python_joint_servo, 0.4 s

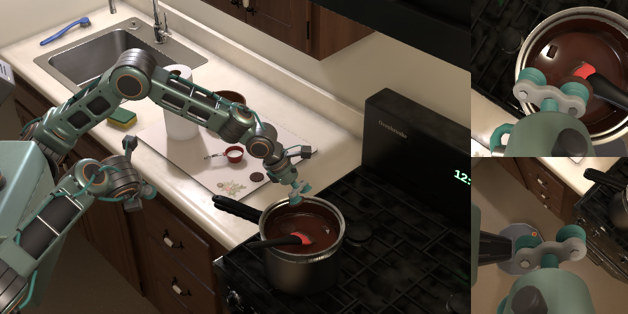R joints 146 35 73 118 30 -43 105, 383 -14 440, -3 62 -78, 98 18 11, 40. L joints 134 -2 3 80 -1 -23 157, 730 200 250, 50 -6 -86, -41 -89 -18, 0. Torso joints 776. Camera 759 -1122 1443, -11 77 -63, 99 9 -7
right.servo_j([2.540, 0.614, 1.270, 2.056, 0.518, -0.751, 1.839])
right.gripper.move(0.040)
left.servo_j([2.335, -0.041, 0.046, 1.402, -0.024, -0.405, 2.736])
left.gripper.move(0.000)
torso.move(0.776)

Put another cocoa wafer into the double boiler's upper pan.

right.servo_j([2.540, 0.615, 1.271, 2.059, 0.517, -0.748, 1.841])
left.servo_j([2.183, -0.074, 0.257, 1.149, 0.230, -0.435, 2.733])
